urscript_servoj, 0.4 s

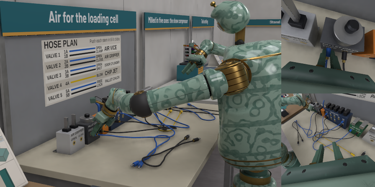R joints 129 100 -105 102 -77 87 -79, 431 -440 269, 44 63 -64, 82 -58 -1, 28. L joints 81 23 -82 74 66 -77 -101, 686 138 53, 56 1 -83, 0 -100 -1, 14. Torso joints 274. Base. Camera -95 1416 532, 39 -90 -20, -92 -40 0
servoj([2.2430, 1.7532, -1.8244, 1.7874, -1.3521, 1.5132, -1.3729]) # right
rq_move(189) # right
servoj([1.4089, 0.4062, -1.4321, 1.2915, 1.1443, -1.3361, -1.7544]) # left
rq_move(222) # left
set_torso([0.274])
set_base([0.000, 0.000, 0.0000])

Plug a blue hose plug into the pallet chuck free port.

servoj([2.2434, 1.7545, -1.8237, 1.7886, -1.3525, 1.5139, -1.3730]) # right
servoj([1.4053, 0.4189, -1.4323, 1.3173, 1.1167, -1.3313, -1.7353]) # left
rq_move(189) # left
set_base([0.001, 0.000, -0.0014])
